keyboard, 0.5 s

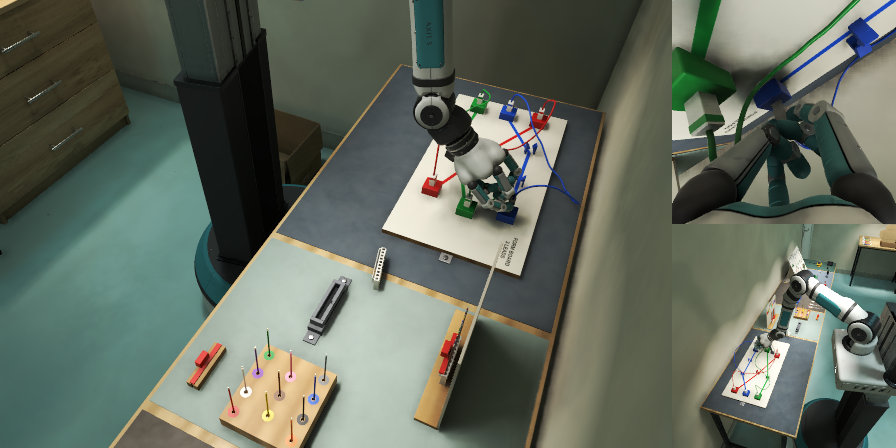R 342 740 753, 65 70 -28, 64 -71 -30, 19, tips 0 29 98, 13 0 144, 6 -10 116, -5 -11 115, -13 0 144. Base. Camera 1582, -1 73 68, 100 1 0

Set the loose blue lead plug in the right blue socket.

> a2 f8 w2 z5
